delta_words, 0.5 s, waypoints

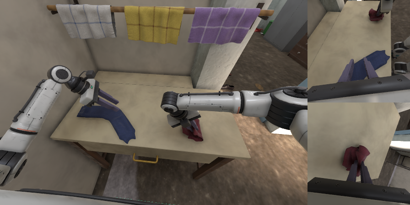R 203 524 287, 56 83 5, 83 -56 8, 13. L -196 459 383, 55 83 14, 24 0 -97, 38. Base. Head 6 49. Camera 1339, 0 75 66, 100 0 0

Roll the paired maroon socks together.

R right 76 down 1 near 12 cw 7 close 5 L right 0 tipaway 0 B500500500
